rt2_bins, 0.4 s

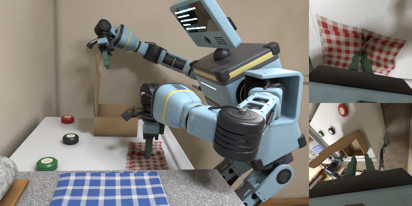R 609 -256 1101, -15 50 -85, -23 -86 -46, 25. L 450 219 863, 1 0 -100, -10 -100 0, 11. Base. Camera 576 923 1225, -18 -95 -25, -98 16 9

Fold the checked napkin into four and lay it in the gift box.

0 128 128 128 128 128 128 197 128 128 128 129 129 126 244 128 128 128
